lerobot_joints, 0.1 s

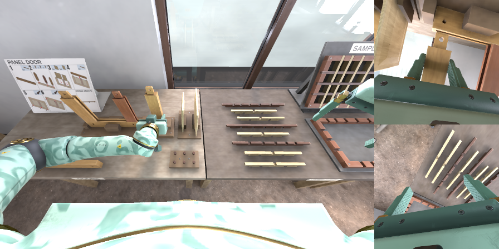R joints 133 94 -112 128 -130 131 -148, 307 -420 328, 1 0 -100, 71 71 0, 110. L joints 53 40 -89 121 15 -96 121, 487 137 151, 89 -1 -46, 1 100 -1, 46. Torso joints 385. Base. Head 0 55. Camera 122 0 611, 57 0 -82, 0 -100 0
{"right_j1.pos": 133.0, "right_j2.pos": 94.0, "right_j3.pos": -111.7, "right_j4.pos": 127.5, "right_j5.pos": -130.3, "right_j6.pos": 131.5, "right_j7.pos": -148.0, "right_grip.pos": 100, "left_j1.pos": 52.8, "left_j2.pos": 39.8, "left_j3.pos": -88.7, "left_j4.pos": 120.6, "left_j5.pos": 14.9, "left_j6.pos": -96.1, "left_j7.pos": 120.9, "left_grip.pos": 42, "t1.pos": 385.5, "forward.pos": 0.0, "left.pos": 0.0, "turn_left.pos": 0.0, "pan.pos": 0.1, "tilt.pos": 55.0}

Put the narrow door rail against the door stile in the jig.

{"right_j1.pos": 133.0, "right_j2.pos": 94.0, "right_j3.pos": -111.7, "right_j4.pos": 127.5, "right_j5.pos": -130.3, "right_j6.pos": 131.5, "right_j7.pos": -148.0, "right_grip.pos": 100, "left_j1.pos": 53.0, "left_j2.pos": 39.6, "left_j3.pos": -88.7, "left_j4.pos": 119.9, "left_j5.pos": 14.9, "left_j6.pos": -95.4, "left_j7.pos": 120.6, "left_grip.pos": 32, "t1.pos": 385.5, "forward.pos": 0.1, "left.pos": 0.0, "turn_left.pos": 0.0, "pan.pos": 0.1, "tilt.pos": 55.0}
